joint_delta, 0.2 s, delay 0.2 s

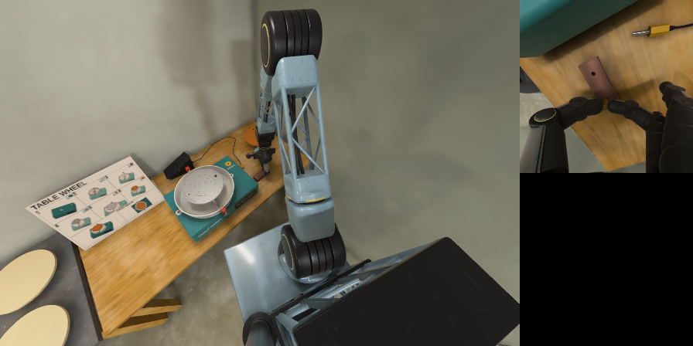R joints 11 40 0 121 0 19 -3, 599 -106 784, 1 0 -100, 99 -15 1, 6, tips 0 -18 157, 30 98 175, 0 12 159, -30 98 175. Torso joints 485. Camera 8 174 1627, 54 -23 -81, -40 -92 0

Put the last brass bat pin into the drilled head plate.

R450411517567491480504494t500505498i500498501m500493497r500497501
